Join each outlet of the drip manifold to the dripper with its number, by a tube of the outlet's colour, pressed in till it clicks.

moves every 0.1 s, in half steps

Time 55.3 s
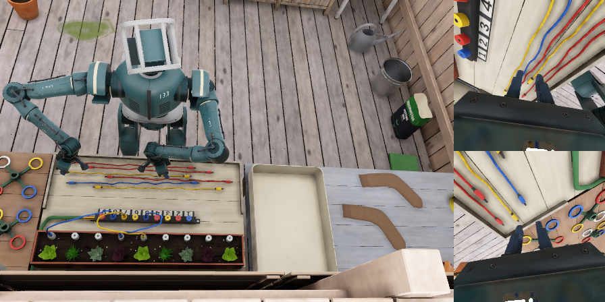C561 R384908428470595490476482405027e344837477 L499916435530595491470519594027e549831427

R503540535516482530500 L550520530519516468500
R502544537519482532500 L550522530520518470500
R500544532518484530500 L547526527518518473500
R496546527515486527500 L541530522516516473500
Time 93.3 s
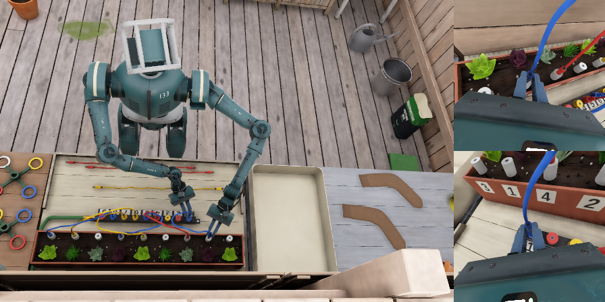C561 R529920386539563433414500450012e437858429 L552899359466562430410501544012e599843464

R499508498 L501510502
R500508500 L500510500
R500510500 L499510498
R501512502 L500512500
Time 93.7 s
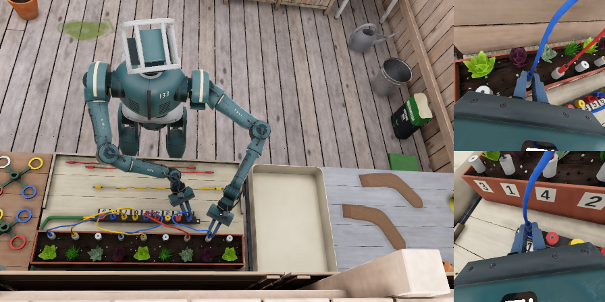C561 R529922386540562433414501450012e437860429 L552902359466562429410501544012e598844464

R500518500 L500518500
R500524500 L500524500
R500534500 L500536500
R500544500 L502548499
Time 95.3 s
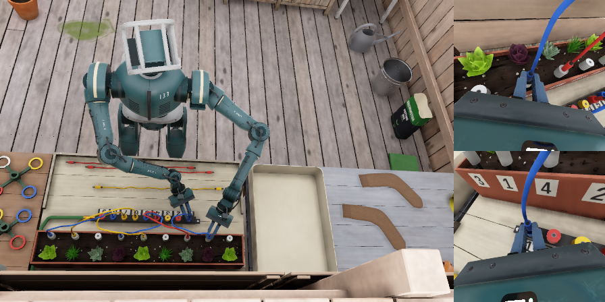C561 R529927386540563433414501450012e438862430 L552906359465562429410500544012e598846463

hold
R498492501498500501515 L503494503500498500515
hold
hold
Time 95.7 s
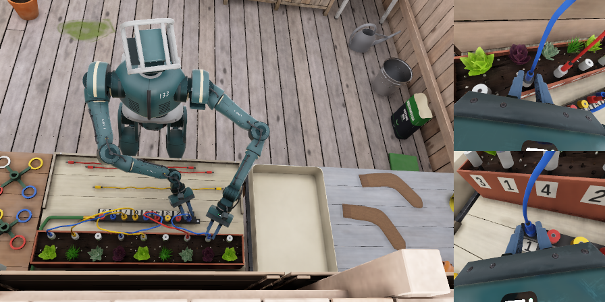C561 R529925387540562433414501449027e438862430 L552905359466562429410501544027e598846463

R499500498
R498498501 L501498502
R494488513 L504486513
R485478526 L511470526e520476527
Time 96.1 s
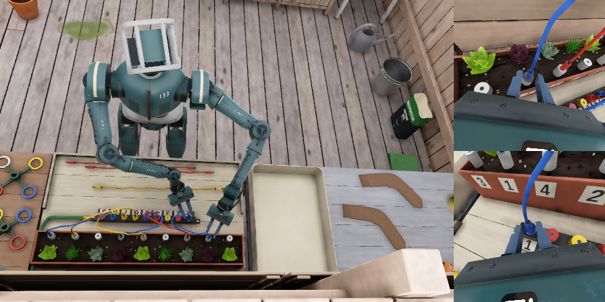C561 R528924388540562433414501449027e437861430 L553903361466562429410500543027e599845465

R479466539e468478485 L514444535
R473458545e465474484 L513422540
R470456548e466476486 L507406540500502500500
R469458546503498503500e470476487 L502404544501504497500
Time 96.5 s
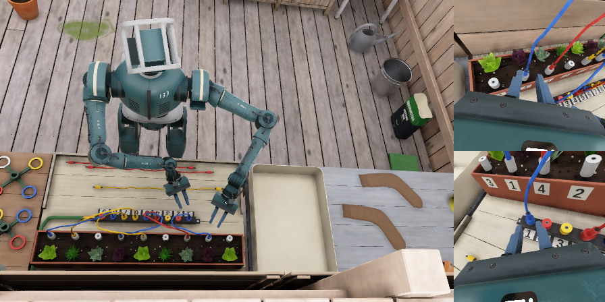C561 R522915398540562433414501449027e430857427 L555886369466562429410501544027e604838474

R467460545505496509500e472468486 L497426566506506492500
R461462542507492515500 L497456592508508487500
R456468538510490518500 L498488606513510481500
R449478532514488523500 L496510607516514478500
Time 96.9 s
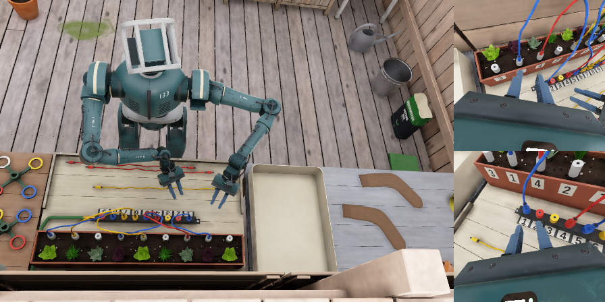C561 R513908406537570439417495444027e423849424 L554878388469570435413508549027e609834487

R441488524516484528500 L496524590517516475500
R433496520516482530500e461446492 L499534572520518472500
R429504520517482532500 L500538557521518470500
R426508518517482532500 L499538549521518470500
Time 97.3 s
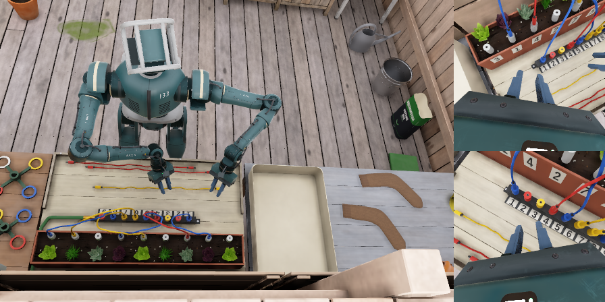C561 R499907411526584452428484433027e415839422 L554884403478583449423517561027e610833492

R427510516517482532500 L499538542520518470500
R427510516519482532500 L500538538520518470500
R427510516519482532500 L501538534520518470500
R427510514517482532500 L500536532521518470500
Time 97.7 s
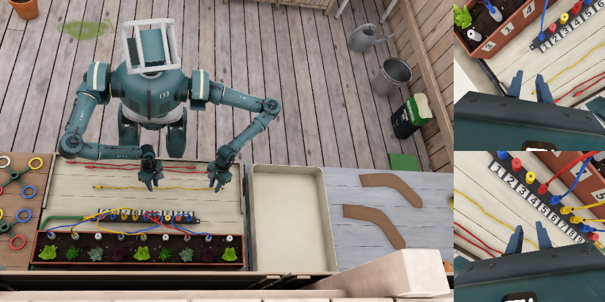C561 R485909414514593465440480423027e407833422 L554891410489592462434522572027e609834488

R424512513517482532500e480474504 L499536530521516470500
R426512512517482532500e482474504 L501538527520516470500
R427512514516484530500 L502538525520518470500
R427514514516484530500 L502538525520518470500
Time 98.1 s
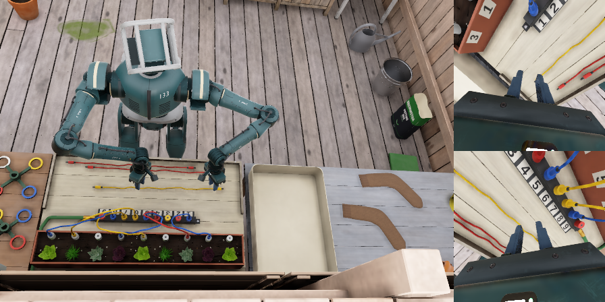C561 R470911416495597477456477413027e403828423 L554899416507597477449523583027e606835478

R426514512517482532500 L500538525519516468500
R426514512517482532500 L502538525519516468500e478504448
R427516514517482532500 L504538524520518470500
R426516512517482532500 L504538524520518470500
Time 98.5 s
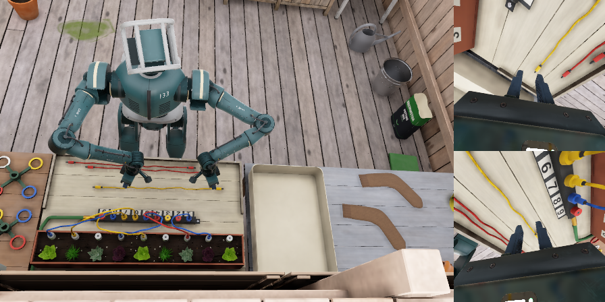C561 R452915419473595488476481405027e400827424 L555908422528595490468519593027e602837468

R426518512517482532500e500496500 L502542525520516470500
R426518512516482530500 L502542525520516470500
R428520511516482530500 L504544524520518470500
R430524513516484530500 L505544521520518470500
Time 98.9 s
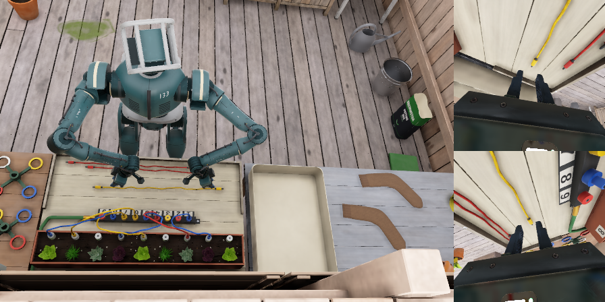C561 R436919422453588495492490401027e400827424 L555917427548588499483511598027e595841457

R438528510514484529500 L508544518518516473500
R448532507513486525500 L511544515515512476500
R461536504511488521500 L512546511511510482500
R475536502508492516500e506550500 L512542504508508487500
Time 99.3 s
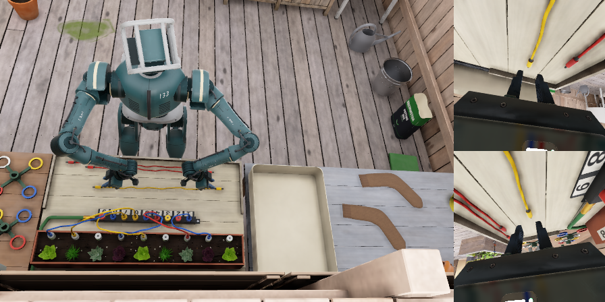C561 R426926423438579497503498400027e402832423 L558927430561579502493502600027e588847450

R487528500503494509500e503542501 L511530501506506492500
R492518501502496506500 L506518500503504495500
R497510499 L503510501501502497500
R500504500
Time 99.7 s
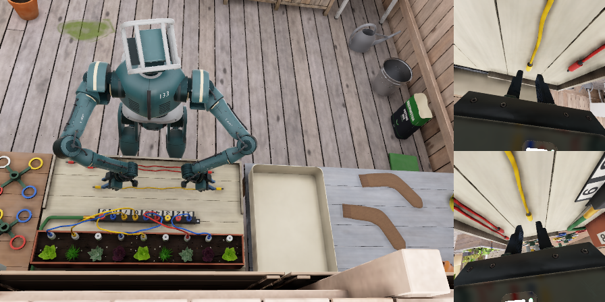C561 R425929423435576497505500400027e403838424 L559930430564576503496500600027e585850449

hold
hold
R500502500 L502502499
R493512498e487516504 L510510499
R484524497e475528508 L519522500
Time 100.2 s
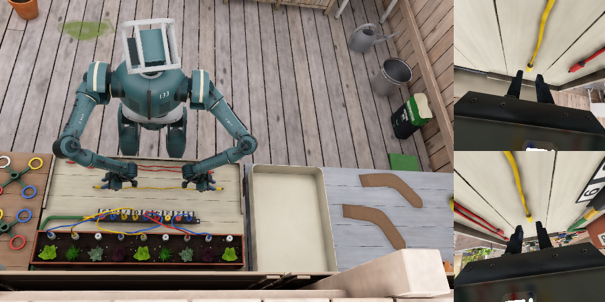C561 R424931423436577496505500400027e402840424 L560932430564577503496500600027e586850449

R478530497502498499500e476532510 L525528500
R476532497e474528511 L525530500
R478528499e479530511 L523526499
R483522499e482524510 L519522500
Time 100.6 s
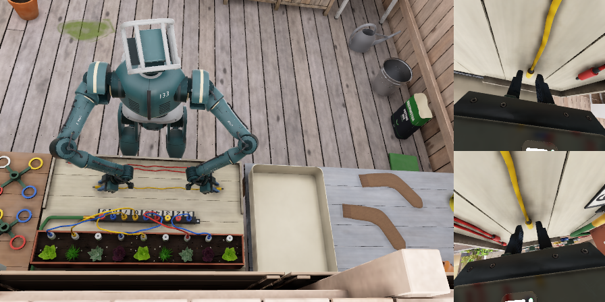C561 R419937423436577497506501400027e397846426 L565938430564576503496500600027e587852451

R487514498e487512506 L513514500
R492510501 L508510499
R496506499
hold
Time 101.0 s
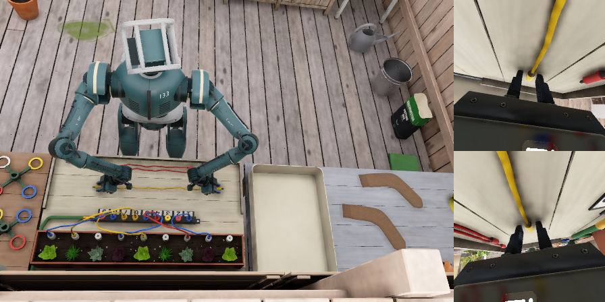C561 R417939422436577496506501400027e395848427 L567939430564577503496500600027e587853452

R500500500
R501500502500500500473 L500500500500500500473
hold
hold
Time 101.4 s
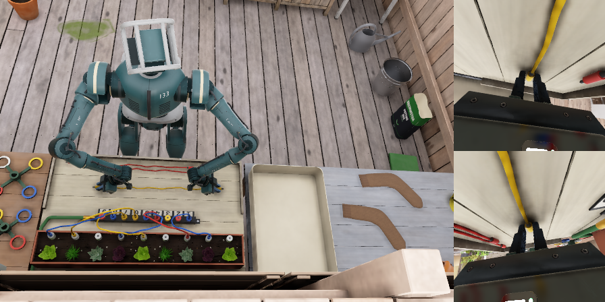C561 R417939423436577496506501400014e395848427 L567939430564577503496500600014e587853452

hold
hold
hold
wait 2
R504482499499502496500 L500482500499498504500
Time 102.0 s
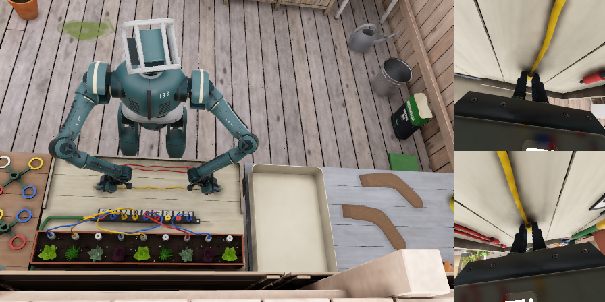C561 R417939423436577497506501400012e395848427 L567939430564577503496500600012e587853452

R508460499499506490500 L500462500499496511500
R513436500499510484500 L500436500499490517500
R519424500499514479500 L501418497497486522500e539446535
R528418495498520475500 L501408491494482525500
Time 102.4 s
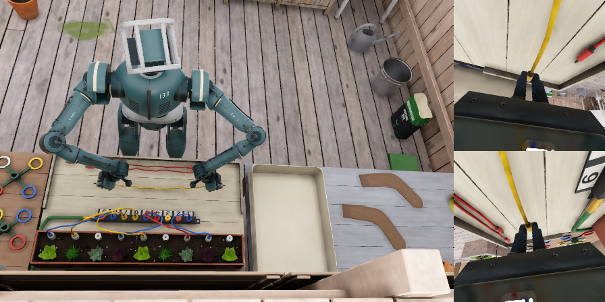C561 R421925422446584500498499400012e388840428 L567925430553585505488501599012e595844458

R534420493495524472500 L502406487492478528500
R537426492494526470500 L503410482492474528500
R539434489493528473500 L504414480492474526500
R539440489493528473500 L503418478492474526500
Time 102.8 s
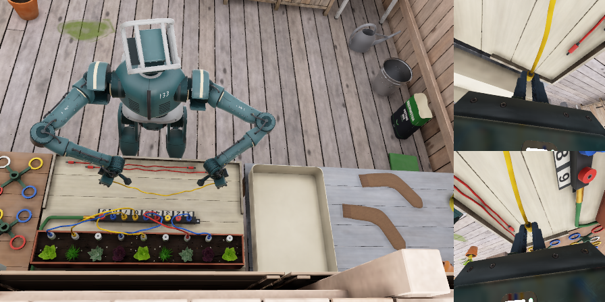C561 R428911421463593505480497402012e379832432 L568908426536593508471503596012e602835469

R540442489493528473500e481470513 L503422478490474527500
R542444488491528473500e485474511 L504424475489472525500
R546448485490528476500 L503430472489472525500
R550456485490528476500 L504438469487472525500
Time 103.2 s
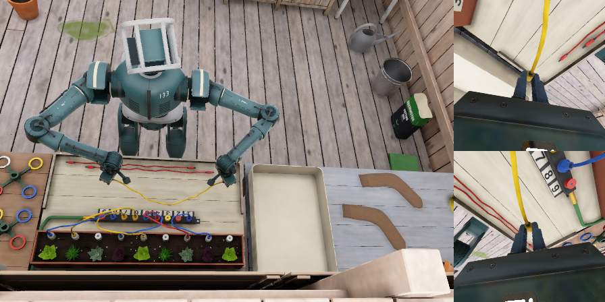C561 R438898417485599503458497410012e376828434 L569890420514599505450503586012e606831476

R555456482490528476500 L505440465487472523500
R559462480488528477500 L506448462486472522500
R564466478486530477500 L505456458485472520500
R570474477487530479500 L508466453485470520500
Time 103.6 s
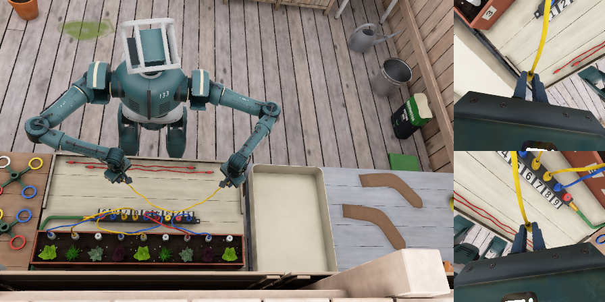C561 R451890413502600496438498421012e377826434 L570880412499600496432502574012e607830480

R575480473485530480500e534494480 L508474447483470518500
R580484469483530480500e543494477 L508482441482470516500
R585488465481530481500e551498475 L508488434480472517500
R592492459479526482500e561500473 L508492423477474518500
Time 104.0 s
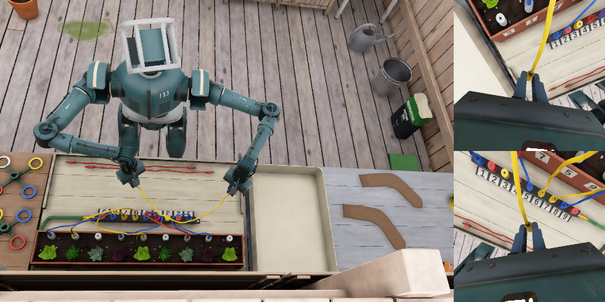C561 R466887408512598484424498435012e386825429 L571876401490598484419501559012e606829478

R596494453477522480500 L511494412475476519500e494504483
R601498447473518477500 L511498399470482518500e490500476
R601504441470514479500 L510502391468488517500
R595516439468508479500 L511510387466492518500
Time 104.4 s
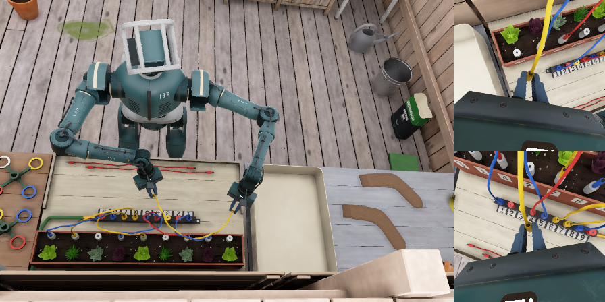C561 R487887397522591464415499447012e401828424 L574876380480590462412501547012e604830473

R588528441466506480500 L511520393464494518500
R570558451468504479500 L509540413466496518500
R551580464468502481500e535566499 L506556437467496515500
R527592480474500485500 L504564463473498513500
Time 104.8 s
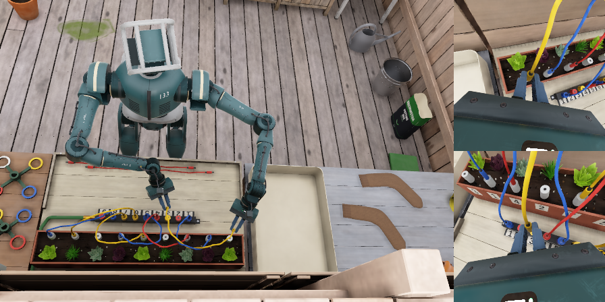C561 R504900386534574442414500450012e412838422 L576885361470574440410500544012e602836468

R511590494479500488500 L501564485480498509500
R500582500485500492500 L501556497485500507500
R498562501489500493500 L500542500489500504500
R498542501492500496500 L501530502492500503500
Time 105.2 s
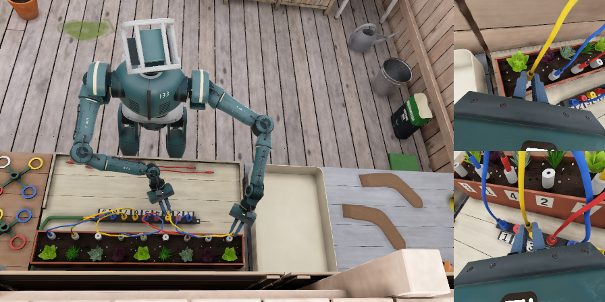C561 R505915386538566435413500450012e413853425 L576896360467566432410500544012e602842469

R498528501e502518506 L498520501494500502500
R499516498497500499500e503506501 L500510500
R500510500 L500506500
L500504500
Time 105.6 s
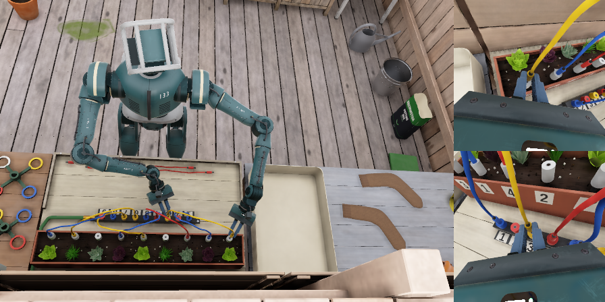C561 R504919386538564434413500450012e413856425 L576898360467565431410501544012e602844470

hold
hold
hold
hold
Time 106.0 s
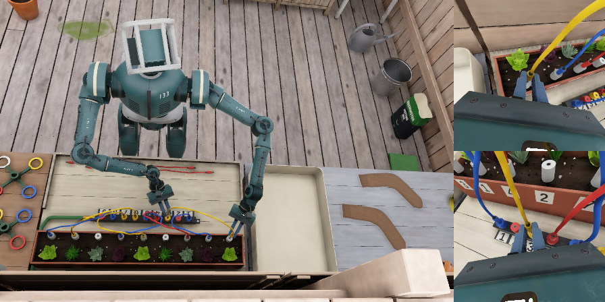C561 R504919386538565434413500450012e413856425 L576898360467565431410501544012e602844470

hold
hold
hold
hold
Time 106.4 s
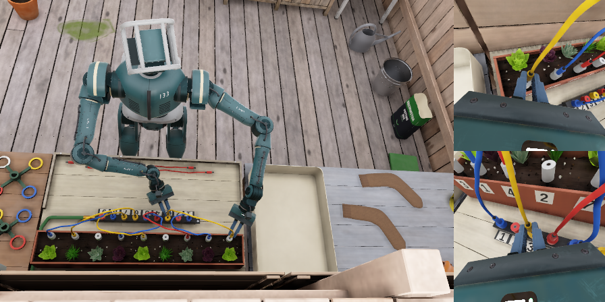C561 R504919386538565434413500450012e413856425 L576898360467565431410501544012e602844470

hold
hold
hold
hold
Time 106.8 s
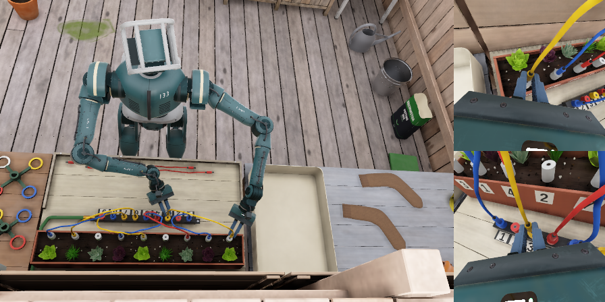C561 R504919386538565434413500450012e413856425 L576898360467565431410501544012e602844470

hold
hold
R499506498497500499500 L500504500497500503500
R499510498497500497500 L500510500495500504500
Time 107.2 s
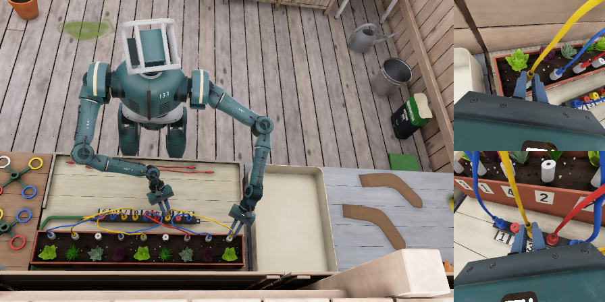C561 R504919386538564434413500450012e413856426 L576899360466564431410500544012e602845470

R499512498497500497500 L501512502
R499508498 L498510501496500501500
R499508498497500499500 L498510501
R499508498 L500510500
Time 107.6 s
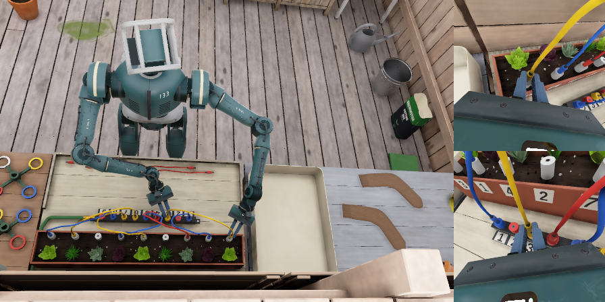C561 R504921385539562432413501450012e413858426 L576901360466562429410500544012e602846471

R500510500 L500510500
R500512500 L500512500
R501518502 L500518500
R500524500 L500522500
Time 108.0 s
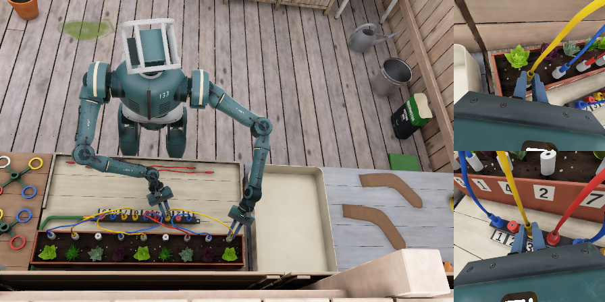C561 R504924385540561432413501450012e413860427 L575903360465561429410500544012e601848470

R499534498 L500534500
R499542498 L502546499
R499548498e511516507 L502550499
R500544500 L503554501
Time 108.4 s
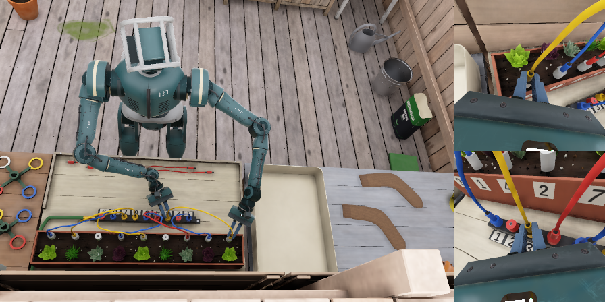C561 R504926385541558430413500450012e414863428 L575905360465558426410501544012e600850470

R500536500 L501544502
R498522501 L501530502
R498510501 L501514502
R498500501 L501504502
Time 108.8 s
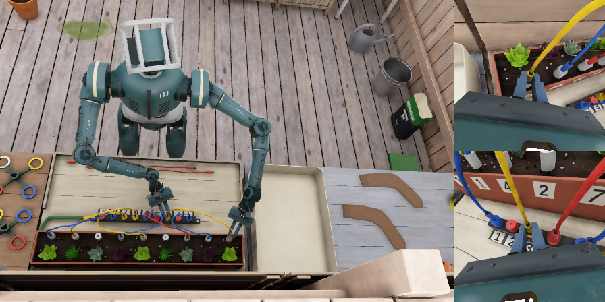C561 R504926385540560431413501450012e414863428 L575905360465560428410500544012e601849470

R498496501 L501500502
hold
hold
hold
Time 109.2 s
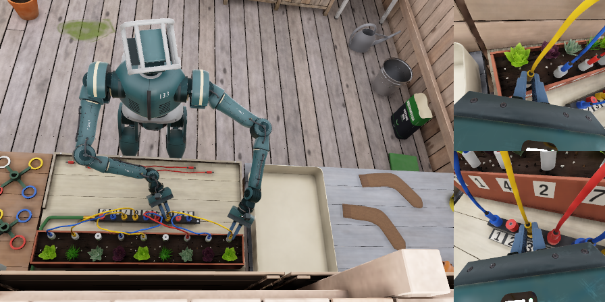C561 R505926385540562432413501450012e414862428 L575905360465561429410500544012e601849470

hold
hold
L501510504
L501522504e497504499
L501532504e496506493
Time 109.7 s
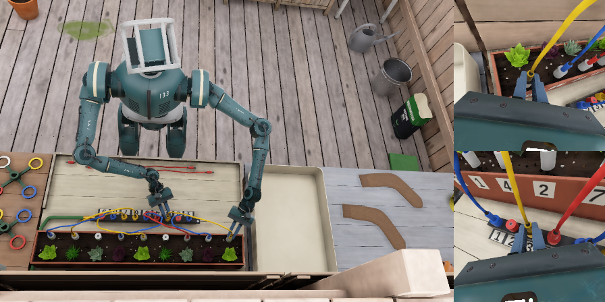C561 R504926385540562432413501450012e414862428 L575905360465560428410500544012e601849470

L503542503
L503550503
L503550503
L503538503
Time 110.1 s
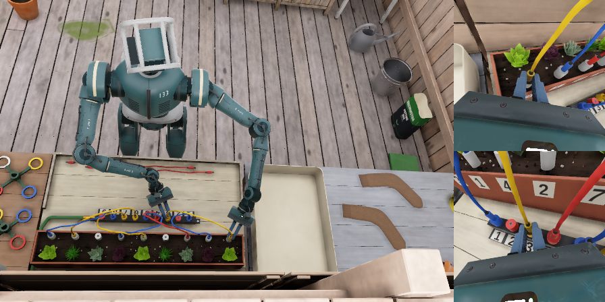C561 R504926385540562432413501450012e414862428 L575906360464558426410501544012e600850470

L501524504
L501510504
L501498504
L501496504
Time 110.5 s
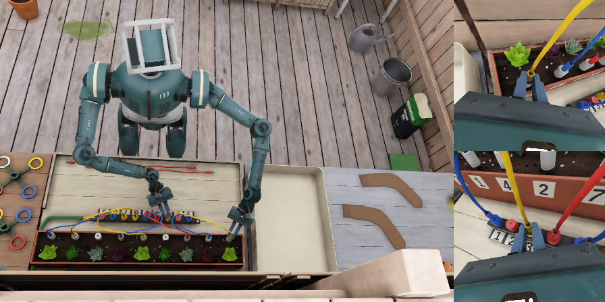C561 R504926385540562432413501450012e413862428 L575906360465561429410500544012e601849470

hold
hold
R500498500500500500515 L501494504500500500515
hold
hold
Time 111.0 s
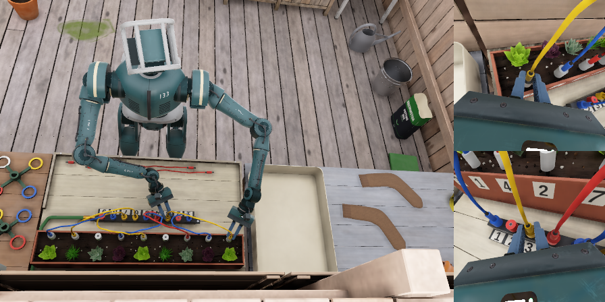C561 R504925385540562432413501450024e413861427 L576905360466561429410500544022e601848470

hold
R500502500
hold
R496494508 L502494506
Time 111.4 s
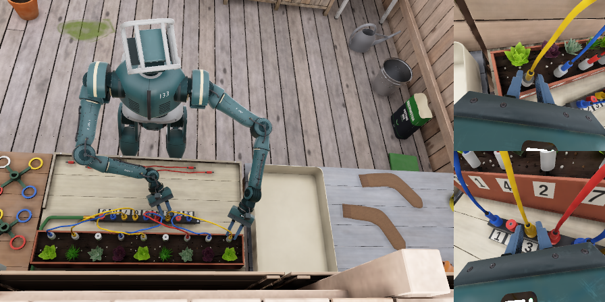C561 R504925385540562432414501450027e413861427 L576905360466562429410500544027e601848470

R489484518 L508482518
R482472529 L515460531
R476462542e469478496 L515434537
R472458547e469476496 L511414539
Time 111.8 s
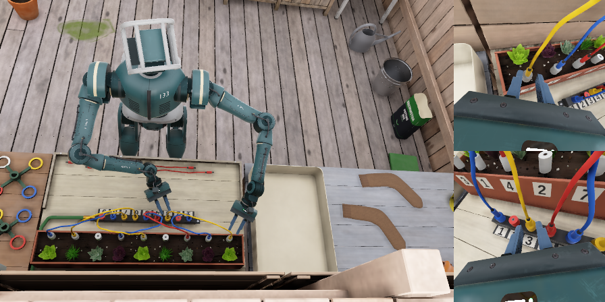C561 R502921390540562433414501450027e409859427 L578899364466561429410500544027e605843476

R470458548501500502500e467474496 L506402538
R468460544502498506500 L500410551503504497500
R466460543506494511500 L496434577508508491500
R461466542510490516500 L496468601510510486500
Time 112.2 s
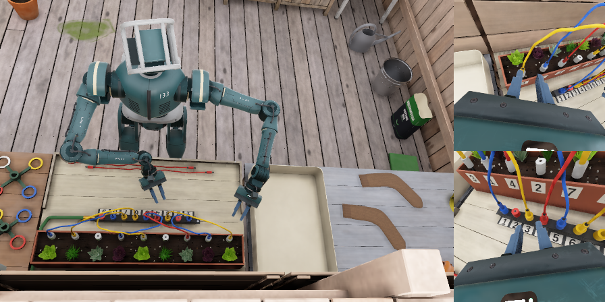C561 R494911401539565434415499448027e402852426 L578879377466564431411502546027e609836489

R456472538511488520500 L493494610513512481500
R449482536513486525500 L485516606515514476500
R443492538516484528500e470442499 L477528594518516473500
R439500539518484530500e473446503 L473536583520518470500
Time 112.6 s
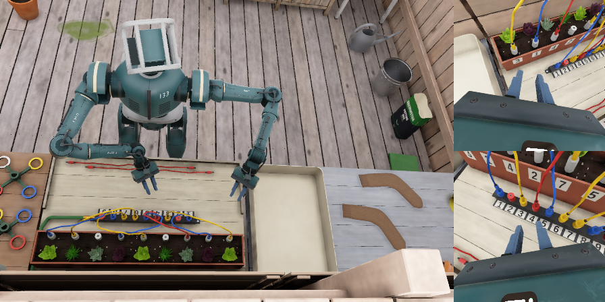C561 R483906409533577445422490439027e395842426 L576880399472576441417511554027e610832503

R437504538519484532500e474450504 L471538571521518470500
R437508538517482532500e479454505 L470538563521518470500
R437510538517482532500 L469538559520520470500
R435510539519482532500 L470538554520520470500
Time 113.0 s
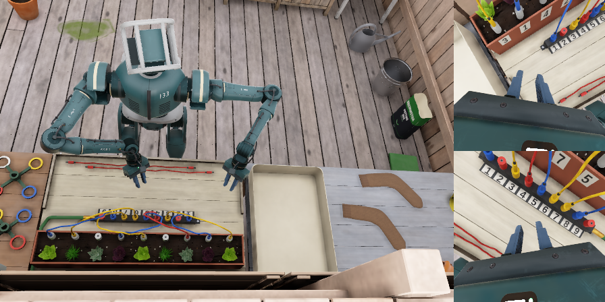C561 R470908417520589459434481428027e390832427 L569888413484588456429520567027e610832504

R434510537519484532500 L469538553521518470500
R436512536517484532500 L468538551521518470500
R436514536517482532500 L468538549520518470500
R437514538517482532500 L467538547520518470500
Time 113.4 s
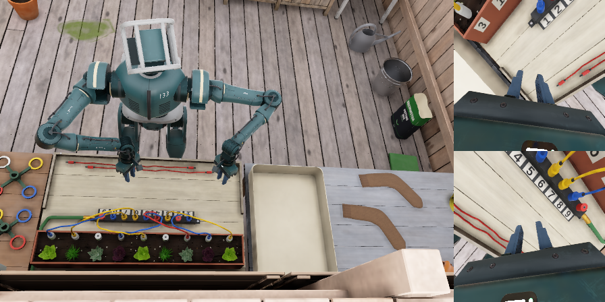C561 R456910425503596472449477417027e386827429 L563895424499596471443523579027e610834498

R437512538518484530500e497478503 L469540546520516470500
R436514536519484532500 L469540546521516470500e487520430
R436514536517482532500 L468538544521518468500
R436516536517482532500 L470538544519518468500
